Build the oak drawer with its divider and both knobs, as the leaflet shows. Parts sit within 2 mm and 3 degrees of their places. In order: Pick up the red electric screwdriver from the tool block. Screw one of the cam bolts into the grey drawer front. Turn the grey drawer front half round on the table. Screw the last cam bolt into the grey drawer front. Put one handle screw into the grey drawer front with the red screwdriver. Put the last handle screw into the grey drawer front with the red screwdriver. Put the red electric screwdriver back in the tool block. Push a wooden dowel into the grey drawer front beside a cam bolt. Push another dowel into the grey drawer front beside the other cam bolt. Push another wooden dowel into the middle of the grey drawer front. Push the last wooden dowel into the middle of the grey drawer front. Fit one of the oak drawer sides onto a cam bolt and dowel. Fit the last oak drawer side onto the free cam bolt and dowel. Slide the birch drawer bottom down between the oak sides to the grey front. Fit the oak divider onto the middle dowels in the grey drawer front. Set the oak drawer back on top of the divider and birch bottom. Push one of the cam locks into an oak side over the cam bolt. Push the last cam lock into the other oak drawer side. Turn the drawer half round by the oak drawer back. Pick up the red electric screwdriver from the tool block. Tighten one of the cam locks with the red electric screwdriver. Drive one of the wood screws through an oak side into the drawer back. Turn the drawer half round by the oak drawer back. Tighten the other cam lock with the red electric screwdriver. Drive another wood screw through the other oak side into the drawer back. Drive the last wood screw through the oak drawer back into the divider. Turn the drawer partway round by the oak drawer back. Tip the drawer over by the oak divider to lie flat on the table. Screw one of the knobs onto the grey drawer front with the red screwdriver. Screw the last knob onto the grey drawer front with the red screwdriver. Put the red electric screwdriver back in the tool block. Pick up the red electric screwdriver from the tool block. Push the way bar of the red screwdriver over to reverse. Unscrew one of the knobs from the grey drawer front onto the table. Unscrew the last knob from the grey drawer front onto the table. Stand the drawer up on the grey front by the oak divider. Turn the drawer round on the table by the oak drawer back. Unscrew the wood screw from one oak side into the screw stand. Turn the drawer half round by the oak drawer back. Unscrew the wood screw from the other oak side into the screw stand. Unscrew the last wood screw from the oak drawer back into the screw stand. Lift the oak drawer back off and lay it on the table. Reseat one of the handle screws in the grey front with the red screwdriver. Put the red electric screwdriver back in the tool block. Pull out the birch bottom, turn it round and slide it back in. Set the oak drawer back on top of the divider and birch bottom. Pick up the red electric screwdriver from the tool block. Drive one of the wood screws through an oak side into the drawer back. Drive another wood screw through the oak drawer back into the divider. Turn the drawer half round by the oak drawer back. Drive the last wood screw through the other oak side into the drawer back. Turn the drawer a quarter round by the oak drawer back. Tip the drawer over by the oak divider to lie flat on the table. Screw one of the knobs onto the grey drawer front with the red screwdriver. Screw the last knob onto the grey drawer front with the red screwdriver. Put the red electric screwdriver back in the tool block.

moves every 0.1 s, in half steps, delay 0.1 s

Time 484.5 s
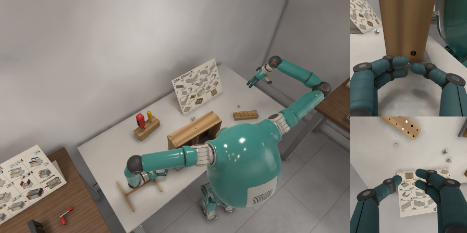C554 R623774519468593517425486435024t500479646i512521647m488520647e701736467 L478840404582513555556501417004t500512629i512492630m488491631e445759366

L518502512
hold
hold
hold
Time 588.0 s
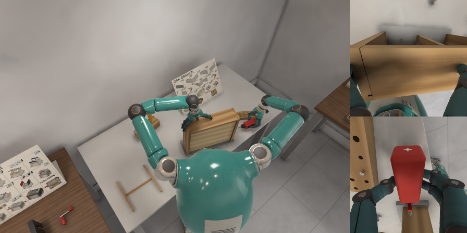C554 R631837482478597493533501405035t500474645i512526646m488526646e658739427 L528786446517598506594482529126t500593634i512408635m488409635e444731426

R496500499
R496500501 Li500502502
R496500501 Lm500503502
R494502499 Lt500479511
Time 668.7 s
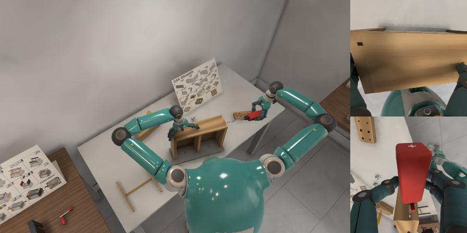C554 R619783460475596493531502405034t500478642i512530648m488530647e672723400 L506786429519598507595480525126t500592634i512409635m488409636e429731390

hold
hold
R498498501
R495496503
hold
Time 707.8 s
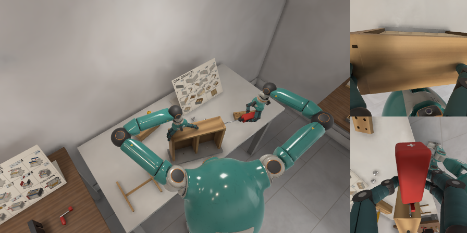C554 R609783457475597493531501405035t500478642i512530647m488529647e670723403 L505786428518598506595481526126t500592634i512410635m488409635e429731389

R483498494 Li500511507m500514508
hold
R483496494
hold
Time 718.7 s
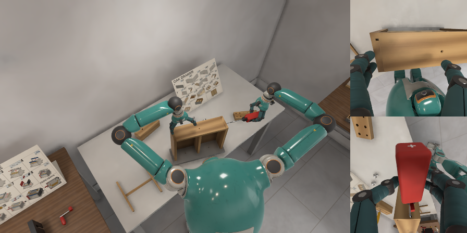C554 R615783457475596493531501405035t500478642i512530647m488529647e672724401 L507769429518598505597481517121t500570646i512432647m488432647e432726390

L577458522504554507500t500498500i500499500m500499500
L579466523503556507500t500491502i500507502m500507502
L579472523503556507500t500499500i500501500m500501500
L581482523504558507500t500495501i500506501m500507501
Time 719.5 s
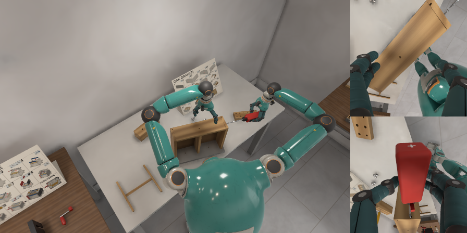C554 R615783458475596493531501405035t500478642i512530647m488529647e672725401 L540758438509600499579492439111t500565646i512437647m488437647e466721414

L579528523503558505500m500499500
L575532522503554505500
R500498500 L573534521505552505500
L560532516505542505500
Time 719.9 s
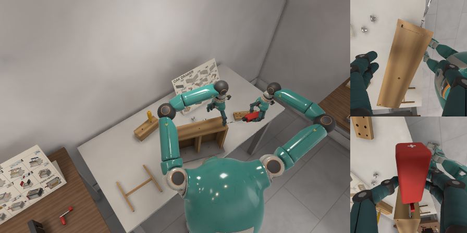C554 R615783458475596493531501405035t500478642i512530647m488529647e672725401 L557764443503600498548497412113t500566646i512436647m488435647e486724420

L539522509503528505500
L519512507501516502500
hold
hold
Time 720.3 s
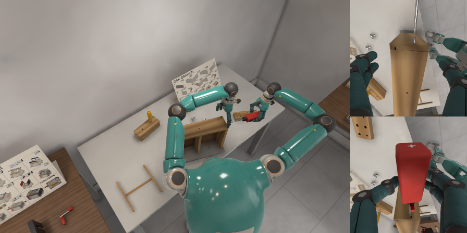C554 R615783458475596493531501405035t500478642i512530647m488529647e672724401 L566769445499600500526500403114t500566646i512436647m488435647e497726422

hold
L500500498
L500502498t500496500i500503500m500504500
L500510498t500489502i500508502m500508502
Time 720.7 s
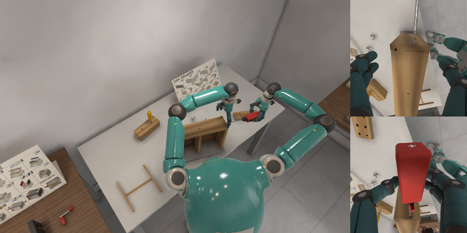C554 R615783458475596493531501405035t500478642i512530647m488529647e672725401 L566769446500600500526500403114t500566646i512436647m488435647e497726422

L502520499500500498500t500497500i500503500m500503500
L502536499t500489501i500509501m500508501
L503546497t500476500i500519501m500519501
L503544497t500499500i500501500m500501500
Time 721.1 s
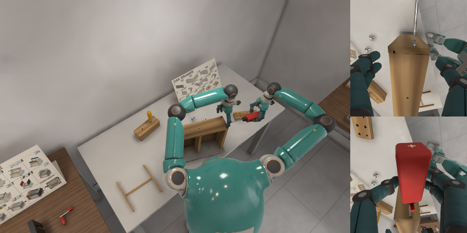C554 R615783458474596493531501405035t500478642i512530647m488529647e672725401 L566772445500600500526500403102t500560647i512441647m488440647e496729423

L502538499t500511499i500492499m500492499
L500526498t500517498i500487498m500488498
L500520500t500511497i500491498
L500506500t500504499i500497499
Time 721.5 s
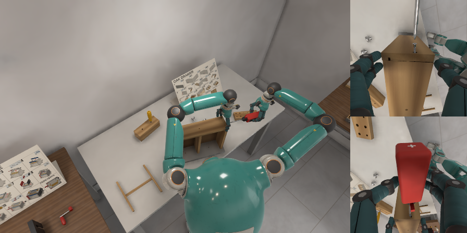C554 R615783457474596493531501405035t500478642i512530647m488529647e672725401 L567780445500600500526500403097t500557647i512443648m488443648e495733424

Lt500501500
Lt500499500i500501500
Lt500499500
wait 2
L500500500t500491500i500509500m500509500
Lt500488500i500513500m500512500
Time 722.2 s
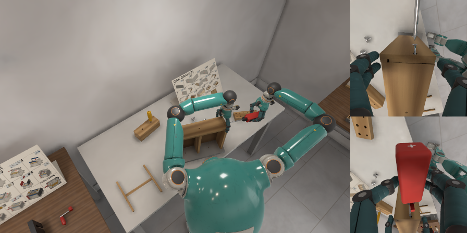C554 R615783458474596493531501405035t500478642i512530647m488529647e672725401 L567782445500600500526500403106t500562645i512439646m488439646e495733424

Li500513500m500512500
Lt500497500i500501500m500501500
Lt500486502i500514501m500514501
Lt500465498i500529499m500529499
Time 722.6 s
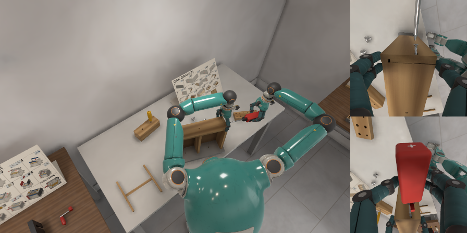C554 R615783458475596493531501405035t500478642i512530647m488529647e672725401 L567782445500600500526500403092t500556645i512446646m488447646e495733424

Lt500450490i500542495m500541495
hold
Lt500448486i500543492m500543492
hold
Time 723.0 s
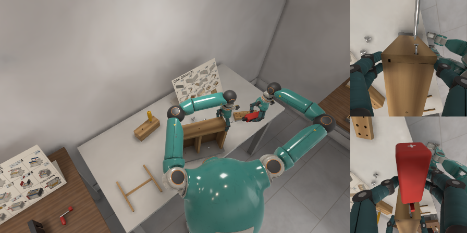C554 R615783458474596493531501405035t500478642i512530647m488529647e672725401 L567782445501600500526500403088t500553646i512448647m488448647e495733424

hold
Lt500449487
hold
hold
R499498498
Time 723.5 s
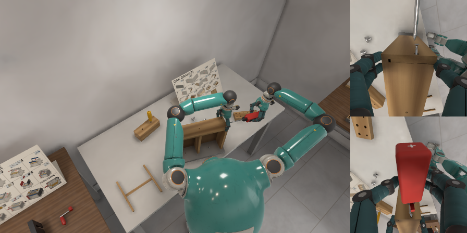C554 R615783458475596493531501405035t500478642i512530647m488529647e672725401 L567782445500600500525500403087t500553646i512448647m488448647e495733424

R497498495
R497498493
hold
hold
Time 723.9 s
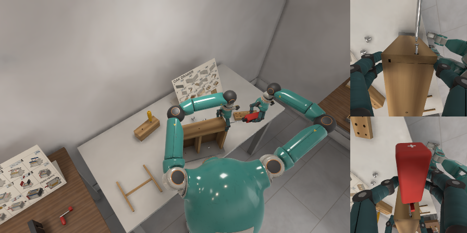C554 R615783456475596493531501405035t500478642i512530647m488529647e673725400 L567782445500600500525500403087t500553646i512448646m488448647e495733424

hold
R498498500
hold
R496498499
R494498499
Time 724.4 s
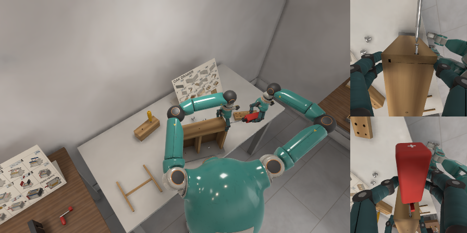C554 R615783456474596493531501405035t500478642i512530647m488529647e673725400 L567782445500600500525500403087t500553646i512449646m488448647e495733424

R494498499
R497498497
R495498497
R500498500
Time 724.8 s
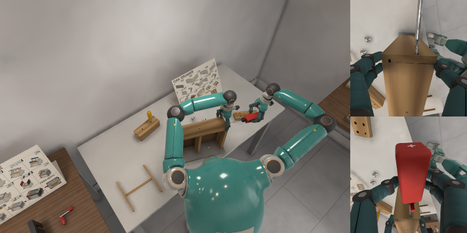C554 R614783456475596493531501405035t500478642i512530647m488529647e672724400 L567782445500600500526500403087t500553646i512449646m488448647e495733424

hold
hold
hold
hold
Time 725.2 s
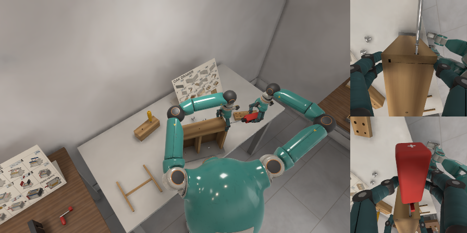C554 R614783456474596493531501405035t500478642i512530647m488529647e672725400 L567782445500600500526500403087t500553646i512449646m488448647e495733424

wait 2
R496498499
R491498496
R485496494
R485496494
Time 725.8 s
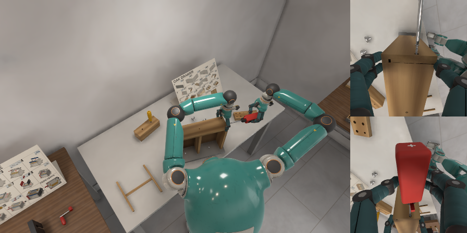C554 R613784456475597493531501405035t500478642i512530647m488529647e672724400 L567782445500600500526500403087t500553646i512449646m488448647e495733424

R483496494
hold
R482496496
R482498496
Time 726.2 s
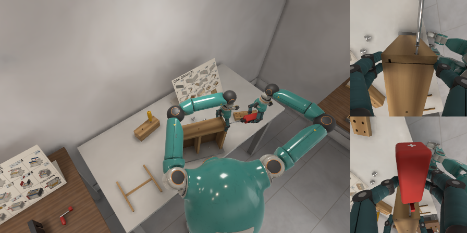C554 R612783455475597493531501405035t500478642i512530647m488529647e672724401 L566782445500600500526500403087t500553646i512449646m488448647e494733424

R482498496
R483498494
R483496494
R482496496
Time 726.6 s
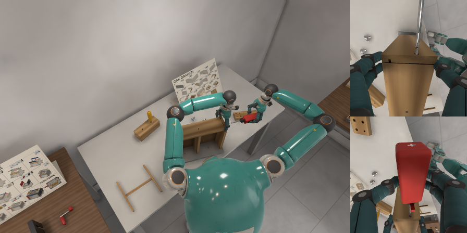C554 R611783455475597493531501405035t500478642i512530647m488529647e672724401 L566782445499600500525500403087t500553646i512449646m488448647e494733424

R482496496
R483498494
R481498493
hold
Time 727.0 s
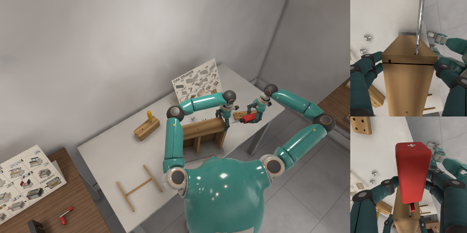C554 R611783455475597494531502405035t500478642i512530647m488529647e672724401 L565782445499600500526500403087t500553645i512449646m488448647e494733424

R484498496
R484498496
R482496496
R483496494
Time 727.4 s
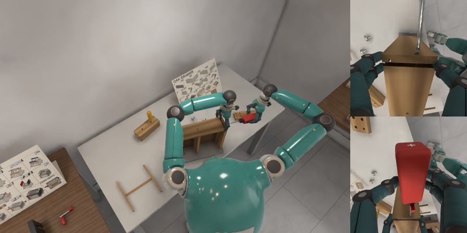C554 R610783455475597493531502405035t500478642i512530647m488529647e671724401 L566782445499600500525500403086t500552645i512449646m488450647e494733424

R483498494
R481498495
hold
R482496496
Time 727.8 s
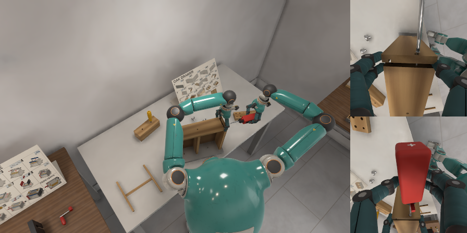C554 R609783455475597494531502405035t500478642i512530647m488529647e671724402 L565782445499600500525500403086t500552645i512449646m488450647e494733424

hold
hold
hold
hold
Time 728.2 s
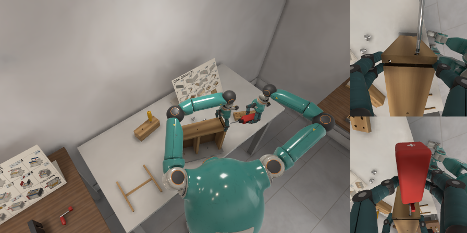C554 R609783455475597494531502405035t500478642i512530647m488529647e671724402 L565782445499600500525500403086t500552645i512449646m488450646e494733424

R483498494
R481498493
R479498495
hold
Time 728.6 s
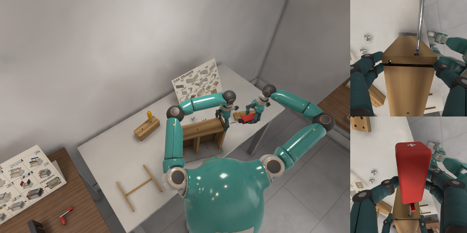C554 R608783454475597494531502405035t500478642i512530647m488529647e671724402 L565782444499600500525500403086t500553645i512449646m488450647e494733424

hold
R479496493
hold
hold
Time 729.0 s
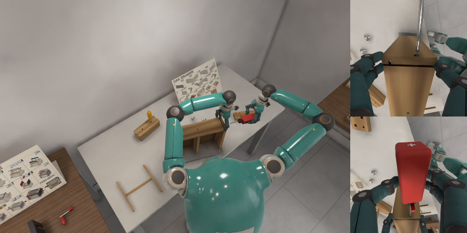C554 R608783454475597494531502405035t500478642i512530647m488529647e671724402 L565782445499600500525500403087t500553645i512448646m488450647e494733424

hold
hold
R479498493
hold
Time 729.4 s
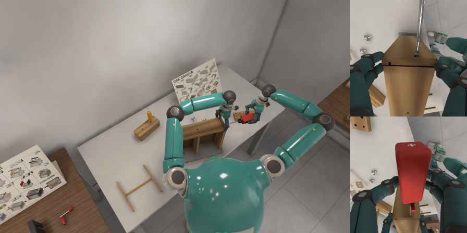C554 R608783454475597494531502405035t500478642i512530647m488529647e671724402 L565782445499600500525500403087t500553645i512448646m488450646e494733424

R483498494 Li500534494m500545492
R483496494 Lt500458490i500497502m500543494
R481496493 Lt500465494i500485504m500538496
R481498493 Lt500472497i500481504m500534498
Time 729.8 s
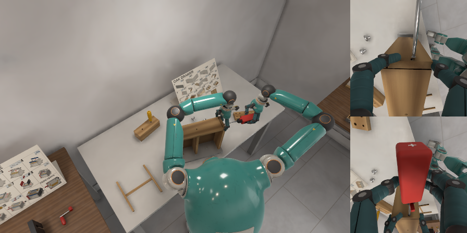C554 R607783454475597494530502405035t500478642i512530647m488529647e671723402 L566782444499600500525500403070t500547645i512477644m488443646e494733424

Lt500481499i500481503m500530500
Lt500489500i500495500m500524500
Lt500492500i500502499m500520501
Lt500479498i500510498m500529499
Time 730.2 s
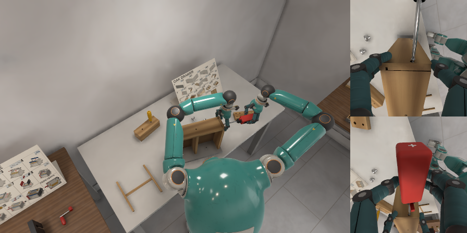C554 R606783454475597494530502405035t500478642i512530647m488529647e670723402 L566782445500600500526500403079t500548646i512463647m488442646e494733424

R485498494 Lt500465493i500517496m500539497
R481498493 Lt500466494i500513498m500537498
R481498492 Lt500464492i500513497m500542496
R481498492 Lt500470495i500503500m500540497
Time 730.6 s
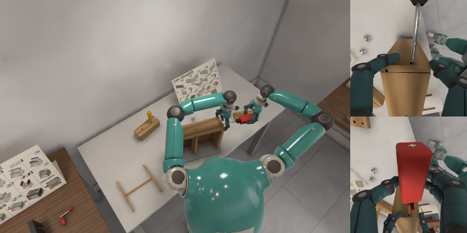C554 R605783454475597494530502405035t500478642i512530647m488529647e670723403 L566782444499600500525500403070t500547645i512477644m488442646e494733424

R490498500 Lt500508502i500485503m500510500
R488496499 Lt500520503i500475504m500502500
R500498500500500500500 L500500500500500500500t500527503m500489501
Lt500512500m500489500
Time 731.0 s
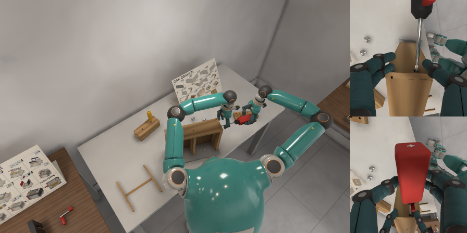C554 R602783453475597493532501405035t500478642i512529647m488529647e669723404 L567782445500600500525500403049t500534645i512469646m488466646e495733424

L500496500t500502500m500495500
Lt500497500m500498500
hold
Lt500503500i500495500m500496500
L500494500t500512500i500487500m500488500
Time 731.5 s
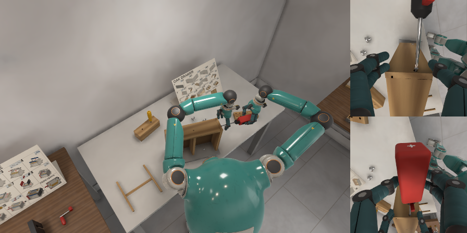C554 R603783453475597493532502405035t500478643i512529647m488529647e669723404 L567782445501600500525500403071t500545646i512457647m488457647e495733424

L502482500t500520500i500480500m500480500
L502460500
L500442500
L498442500
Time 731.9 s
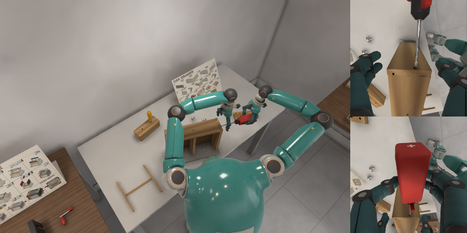C554 R603783453475597493532501405035t500478643i512529647m488529647e669723404 L567779445501600500525500403100t500560646i512442648m488442647e496731423

L498458500
L498478500
hold
hold
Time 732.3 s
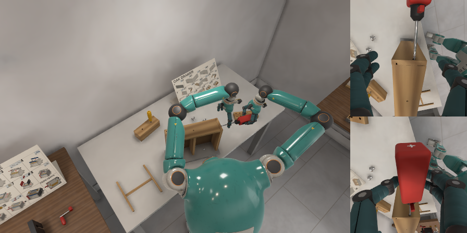C554 R603783453475597493532501405035t500478643i512529647m488529647e669723404 L567768445501600500525500403111t500565646i512437647m488436647e497727422

hold
Lt500501499i500498499m500498499
Lt500510497i500489497m500489497
Lt500524490i500475491m500475491
Lt500530484i500467485m500467485
Lt500526483i500472484m500472484
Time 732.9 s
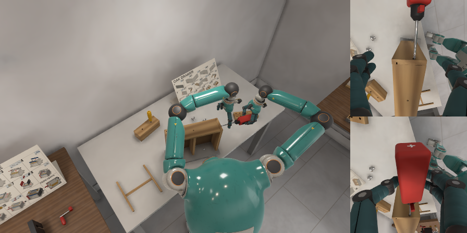C554 R603783453475597493532501405035t500478643i512529647m488529647e669723404 L567768445501600500525500403126t500575642i512426644m488426644e497726422

Lt500516488m500484489
hold
Lm500497498
hold
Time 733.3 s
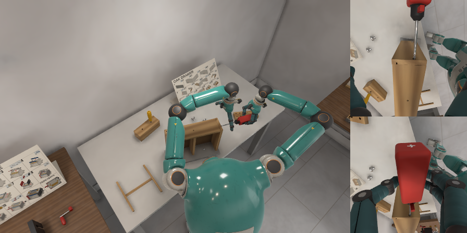C554 R603783453475597493532501405035t500478643i512529647m488529647e669723404 L567768445501600500525500403126t500602626i512399629m488400630e497726422

L495496497500496500500t500495504i500506503m500506503
L485492494500490500500t500493507i500506504m500506504
L465484490499478498500t500495504i500506503m500506503
L442474482499464496500t500495505i500505503m500505503
L423468476497452495500t500496503i500503502m500503502
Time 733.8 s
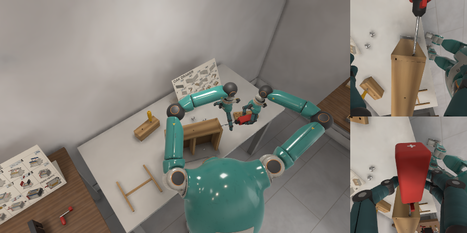C554 R603783453475596493532501405035t500478643i512529647m488529647e669723404 L563766444501600500533499406126t500597631i512405633m488404633e493725422

L414468474497446497500t500486508i500510506m500511506
L414474472497444497500t500495503i500503502m500503502
L412480471497442497500t500501500i500500499m500500499e405484465
L412490471495444497500i500497498m500497498e409486460
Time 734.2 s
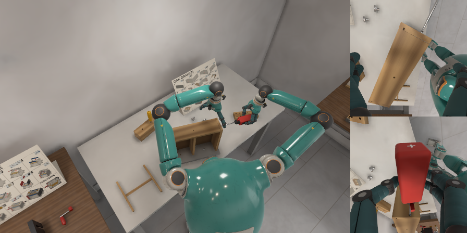C554 R603783453475596493532501405035t500478643i512529647m488529647e669723404 L546760438505600500566497425126t500587637i512412637m488412637e474722418

L412498471497444497500m500498499
L414508472497444497500t500501499
L412520471497442497500
L412528473497444495500
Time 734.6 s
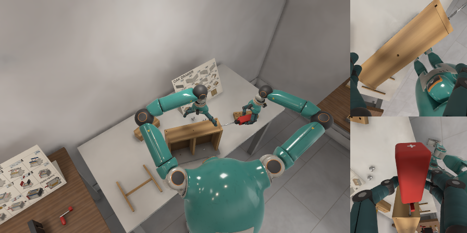C554 R603783453475596493532501405035t500478643i512529647m488529647e669723404 L527759432508600500591493459126t500592635i512409635m488409635e454721408

L412534471497444497500
L416540472495446497500
L420544473497448497500e433518427
L433538478497458497500e444512431
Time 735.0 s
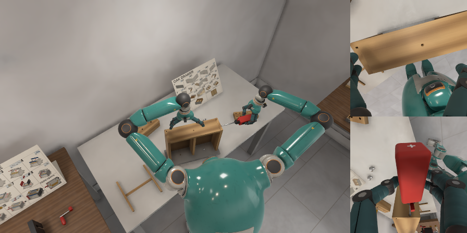C554 R603783453475596493532501405035t500478643i512529647m488529647e669723404 L508767426511599501599489500126t500592634i512409635m488409636e436725394

L454526485499472498500
L475514492500484500500
hold
hold
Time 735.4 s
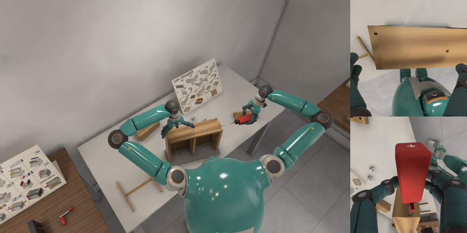C554 R603783453475597493532502405035t500478643i512529647m488529647e669723404 L498773423512599503596487524126t500592634i512409635m488409636e427727383

L500500500500500500500
hold
L500506500
L502516500
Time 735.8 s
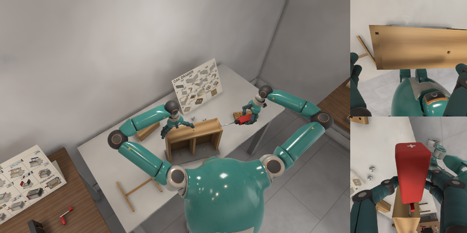C554 R603783453475597493532501405035t500478643i512529647m488529647e669723404 L497773423512599503596488524126t500592634i512409635m488409636e427727383

L502532500
L504544499
L506548499
L508540502
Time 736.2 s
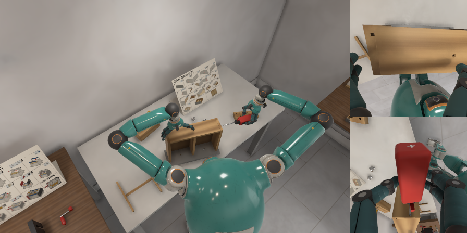C554 R603783453475597493532501405035t500478643i512529647m488529647e669723404 L498779423512599503596488524126t500592634i512409635m488409636e426729384

L508530502
L504524501
L500522498
L500520498
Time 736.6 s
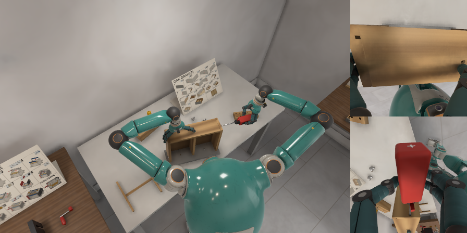C554 R603783453475597493532502405035t500478643i512529647m488529647e669723404 L499786424513599504596486524126t500595632i512409635m488409636e426732385

L500518500497500505500t500495504
Lt500493505
Lt500492506
Lt500491507
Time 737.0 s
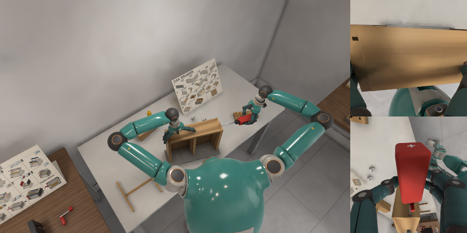C554 R603783452475597493532501405035t500478643i512529647m488529647e669723404 L499787424516599504596484524126t500597630i512409635m488409636e425733384

Lt500490508
Lt500489508
R492498498 Lt500488508
R488498497 L499514498t500487508
R484496496 Lt500487509
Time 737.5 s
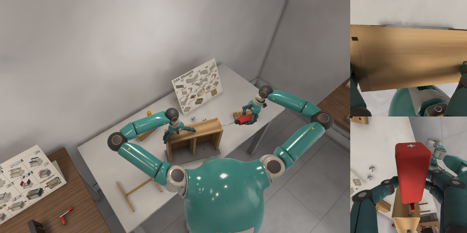C554 R603783452475597493532502405035t500478643i512529647m488529647e669723404 L500787424516599505596483524126t500596631i512409635m488409636e425733384

R482496496 Lt500486509
R483496494 Lt500486509
R481498493 Lt500486509
R479498493 Lt500485509
